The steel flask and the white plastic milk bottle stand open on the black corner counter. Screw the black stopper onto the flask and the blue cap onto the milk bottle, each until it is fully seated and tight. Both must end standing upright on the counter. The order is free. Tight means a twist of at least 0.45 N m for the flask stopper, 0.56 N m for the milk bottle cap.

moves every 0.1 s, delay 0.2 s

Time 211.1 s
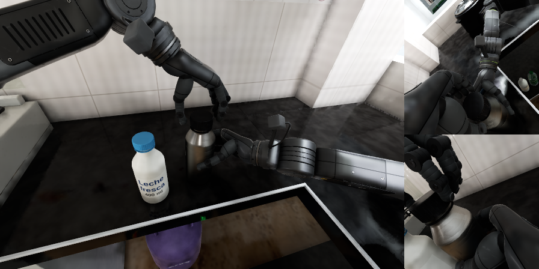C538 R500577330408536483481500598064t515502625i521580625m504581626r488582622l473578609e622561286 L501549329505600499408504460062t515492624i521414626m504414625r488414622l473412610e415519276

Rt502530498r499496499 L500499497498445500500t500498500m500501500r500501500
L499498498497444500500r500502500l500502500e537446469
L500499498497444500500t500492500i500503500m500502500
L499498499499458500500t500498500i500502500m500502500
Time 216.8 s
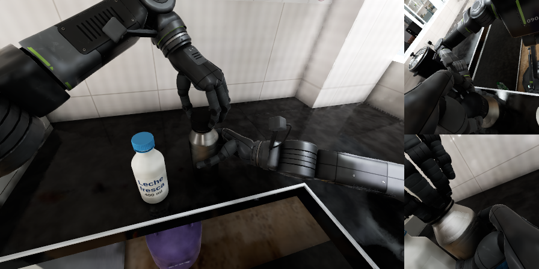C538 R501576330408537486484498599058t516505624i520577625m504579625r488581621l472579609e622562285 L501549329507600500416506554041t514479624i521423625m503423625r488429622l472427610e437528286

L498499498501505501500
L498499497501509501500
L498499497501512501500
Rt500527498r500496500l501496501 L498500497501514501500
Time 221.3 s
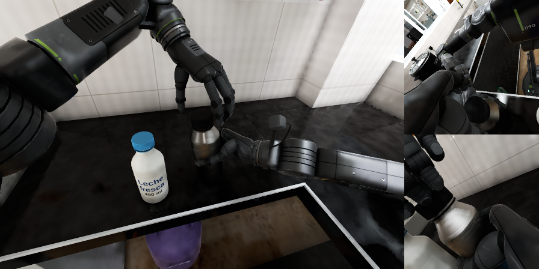C538 R501577330408536484482499598051t516510624i521576625m504576625r487579622l472582609e622561286 L500545329510599495415511551090t515506624i521401625m504401625r487400622l472401605e437526286

Rt497522498m500496499l501493501 L496491494499480496500
L495491492499480495500
L493490490500481495500
R500498499500500501500l502495500 L490489489500481495500
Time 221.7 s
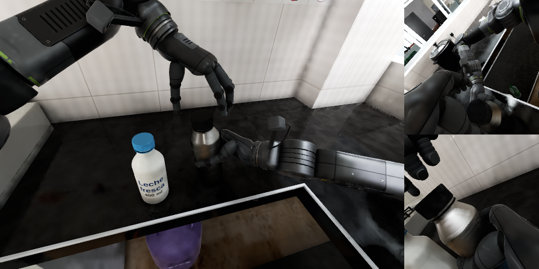C538 R501577330408536484482499598051t516510624i521576625m504576625r487579622l472582609e622561286 L500542328516599496405516525090t515506624i521401625m504401625r488400622l472401605e423526283

R504491502500501505500 L487488487501481495500
R511484507500502508500 L485487486501480494500
R523483519501507508500 L484486484502480494500e462491473
R533487531501511506500 L483486483502481494500e465489470
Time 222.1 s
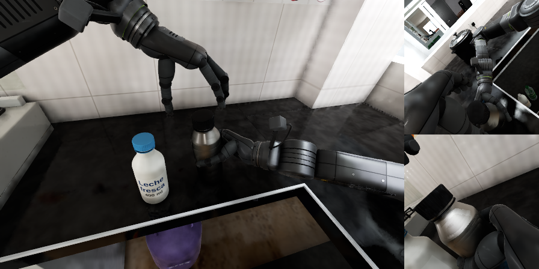C538 R502575331407532484483499599051t515510624i521576625m504577625r487580622l473583609e623561284 L496538324522597502403522500090t515506624i521401625m504401625r488400622l472401605e408525275

R539494538501513504500 L482486482502481494500e467489468
R540496540501514502500 L481486483502481494500e469488465
R540497540501514501500 L480484482502481494500e472488464
R539498540500514501500 L480485482502481494500e475488463
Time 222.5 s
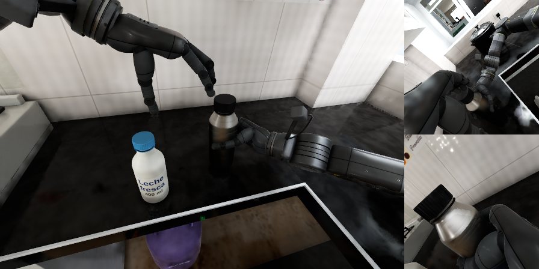C538 R515571344403525498497497600051t515510624i521576625m504577625r487580622l473583609e627559277 L490532318529595511408531475090t515506624i521401625m504401625r488400622l472401605e395520262

R539499540500514500500 L481485482502481494500e478488462
R539498540500515500500 L481485482503481494500e482486460
R540499541501515500500 L481486481502481494500e484487459
R539499541501515500500 L481485481502482494500e487487459
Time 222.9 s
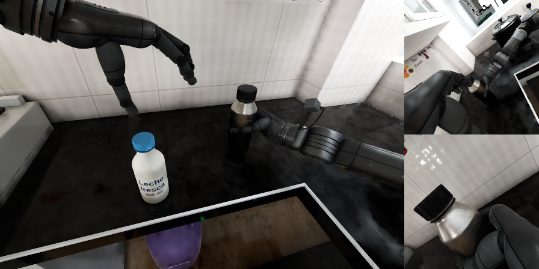C538 R530571362404524517516497599051t515510624i521576625m504577625r487580622l473583609e628559275 L483527312532592522421539453090t515506624i521401625m504401625r488400622l472401605e386515247

R538499540501514500500 L483486483502484495500e491489465
R538498540500514501500l501493501 L486490487502487496500
R539498541500515501500 L492494492501492498500
R538499541500515500500
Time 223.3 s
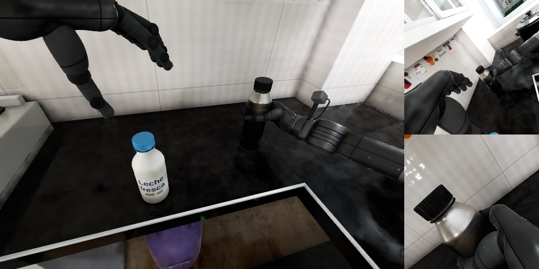C538 R546571379409523535535496594051t515510624i521576625m504577625r487580622l473583609e627561277 L476522306532589533437546438090t515506624i521401625m504401625r488400622l472401605e382511233

R538500540500515500500t499522498r501494499l501495501
R538498541501515500500 L499499499500500500500
R538498540501515500500
R538497540500515500500
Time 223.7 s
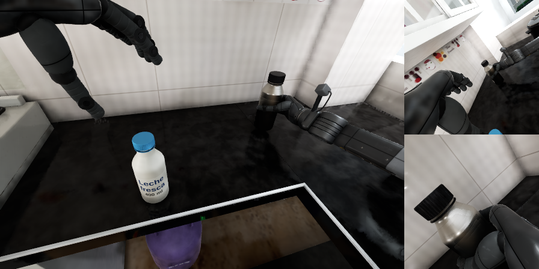C538 R562572396418522552553496585051t515510624i521576625m504577625r488580622l472583609e624564282 L475521305532588535440547435090t515506624i521401625m504401625r488400622l472401605e381510232

R538497541500515500500
R538498541500515500500
R537499541501514500500e478504526
R537499540501514500500e475502528
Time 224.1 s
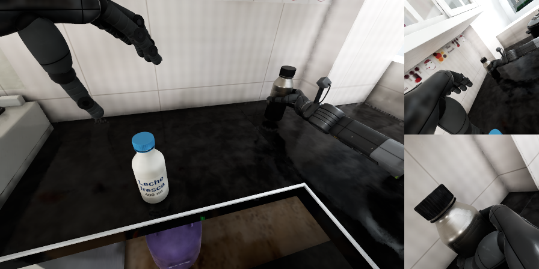C538 R578572413429522567568496573051t515510624i521576625m504577625r488580622l472583609e618567290 L475521305532588535441547435090t515506624i521401625m504401625r488400622l472401605e381510232

R535498539501514500500e471501530
R533499536500514500500t500522498l501496500
R526499529500511500500
R519499521500508500500
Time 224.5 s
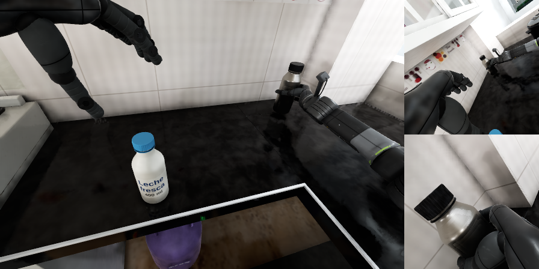C538 R593573430443521579580496559051t515510624i521576625m504577625r488580622l472583609e607567301 L475521305532588535440547435090t515506624i521401625m504401625r488400622l472401605e381510231

R513499515500506500500
R509499511500505500500m500496499r500494499l501494501 L499499498
R508500509500504500500
R507501508500504500500
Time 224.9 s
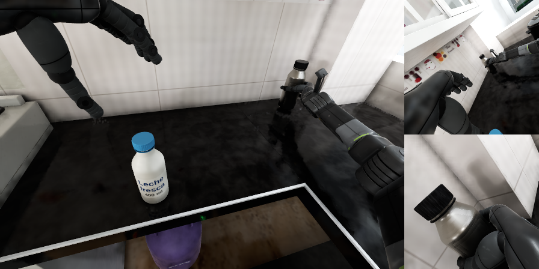C538 R601573439451521585586497551051t515510624i522576625m504577625r488580622l473583609e598566308 L475521305532588535440547435090t515506624i521401625m504401625r488400622l472401605e381510231

R505504505i499488498l501496500
R501508501
R500506498
Rl502495500
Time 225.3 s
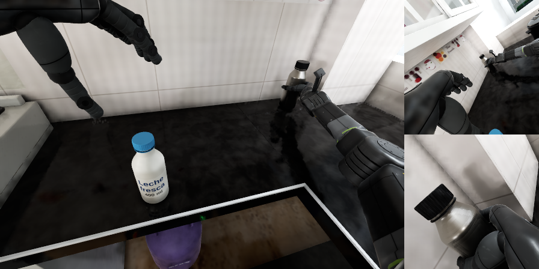C538 R604576442454521587588497547051t515510624i521576625m504577625r487580622l472582609e592565312 L475521305532588535440547435090t515506624i521401625m504401625r488400622l472401605e381510231

hold
hold
Rl501494501
R500500499
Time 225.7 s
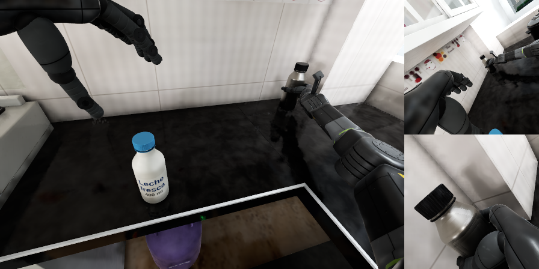C538 R604577442454521587588497547051t516510624i521576625m504577625r487579622l473582609e592565312 L475521305532588535440547435090t515506624i521401625m504401625r488400622l472401605e382510232

R499498499
Rt497521498l501495500
R499498498
hold
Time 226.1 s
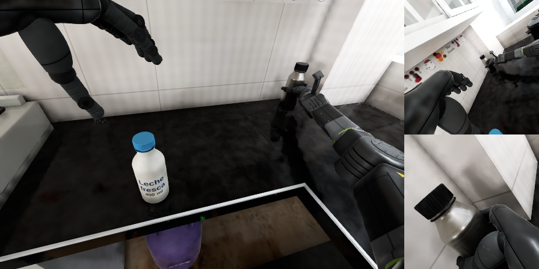C538 R604577442455521587588497547051t516510624i521576625m504577625r487579622l473582609e592565312 L475521305532588535440547435090t515506624i521401625m504401625r488400622l472401605e382510232

hold
R499498499
hold
hold
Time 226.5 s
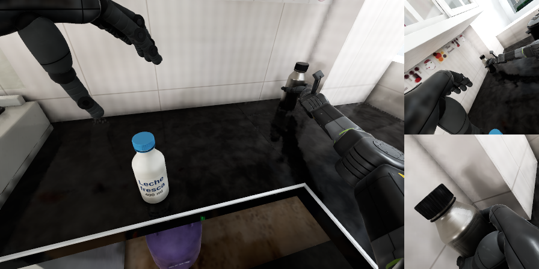C538 R604576442455521587588497547051t516510624i521575625m504577625r487579622l473582609e592565312 L475521305532588535440547435090t515506624i521401625m504401625r488400622l472401605e382510231

Rt497520499i500489499m500497500
Rt499510500i500495500m500498500r500497499l501497500
Rt501500500i500499500m500500499r500501500l500501500
Rt500499500i500501500m500501500
Ri500501500m500502500r500502500l500501500
Rt499500500i500502500m500503500r500502500l500501500
Rt500498500i500502500m500504500r500503500l500503500
Rt499492500i500513500m500511500r500510500l500510499
Rt499485500i500519500m500516501r500514500l500513497
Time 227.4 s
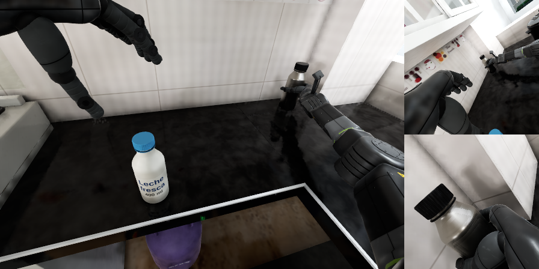C538 R604576442455521587588497547058t516507624i521579625m504579625r487582622l472584609e592565312 L475521305532588535440547435090t515506624i521401625m504401625r488400622l472401605e382510231

Rt499484499i500519500m500519500r500514499l500513495
Rt500489498i500515498m500517499r500516500l500509495
Rm500510500r500511500l500507496
Rm500505500
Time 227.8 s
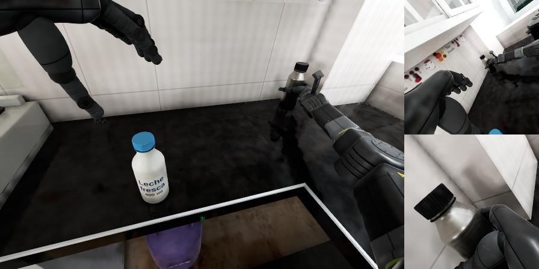C538 R604577442455521587588497547095t515490624i521601626m504599626r487598622l472598605e592565312 L475521305532588535440547435090t515506624i521401625m504401625r488400622l472401605e382510231

Ri500501500
hold
hold
hold
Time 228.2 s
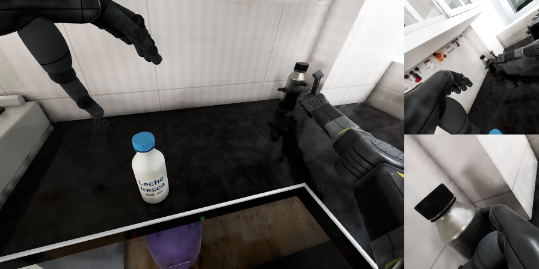C538 R604576442455521587588497547096t515487623i521606624m504606625r487606622l473602604e592565312 L475521305532588535440547435090t515506624i521401625m504401625r488400622l472401605e382510231

hold
hold
R502499491
R508498481
R515495472
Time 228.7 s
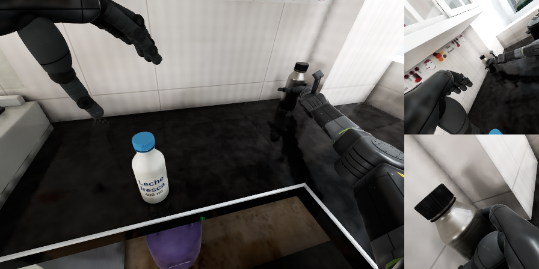C538 R604577441454521586588497547096t515487623i521606624m504606625r487606622l473602604e594566311 L475521305532588535440547435090t515506624i521401625m504401625r488400622l472401605e382510231

R517492467
R516491465
R515490465
R515488464
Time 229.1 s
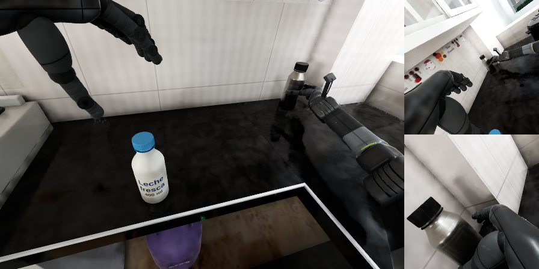C538 R611575430455521587589497546096t515487623i521606624m504606625r487606622l473602603e609570299 L475520305532588535440547435090t515506624i521401625m504401625r488400622l472401605e381510231

R517485463
R516485466
R513487472
R507493483
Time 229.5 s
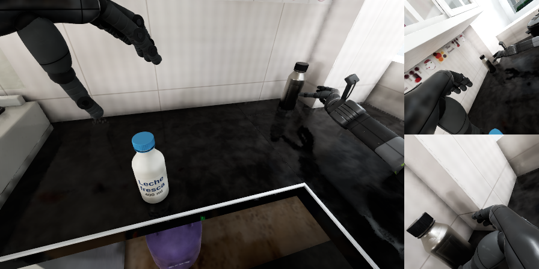C538 R618570417455521587589497546096t515487623i521606624m504606625r487606622l473602603e621567286 L475521305532588535440547435090t515506624i521401625m504401625r488400622l472401605e381511232

R503496492
Rl499502499
hold
hold
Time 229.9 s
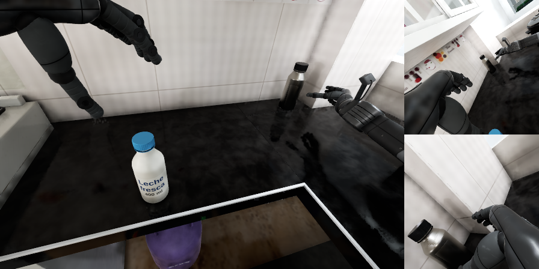C538 R620568412455521587588497547096t515487623i521606624m504606625r487606622l473603603e624565281 L475521305532588535440547435090t515506624i521401625m504401625r488400622l472401605e381511232

hold
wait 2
R499497499
hold
hold
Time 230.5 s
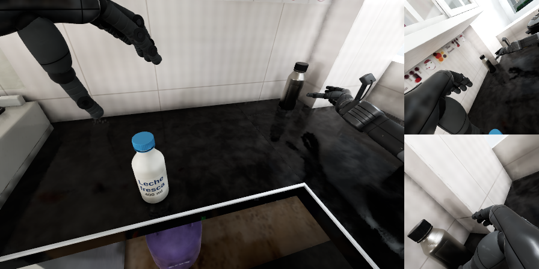C538 R620568412455521587588497547096t515487623i521606624m504606625r487606622l472604602e624565281 L475521305532588535440547435090t515506624i521401625m504401625r488400622l472401605e381510232

hold
hold
hold
hold
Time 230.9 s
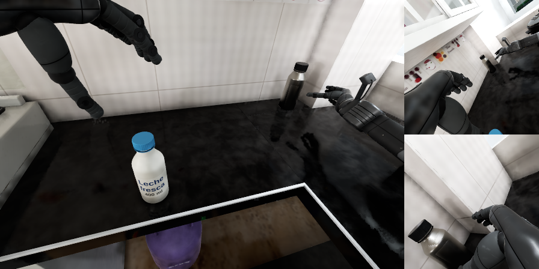C538 R620568412455521587588497547096t515487623i521606624m504606625r487606622l472604602e624565281 L475521305532588535440547435090t515506624i521401625m504401625r488400622l472401605e381510232

hold
hold
hold
hold
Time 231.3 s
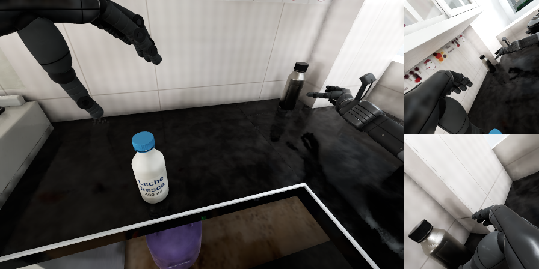C538 R620568412455521587588497547096t515487623i521606624m504606625r487606622l472604602e624565281 L475521305532588535440547435090t515506624i521401625m504401625r488400622l472401605e381510232

done
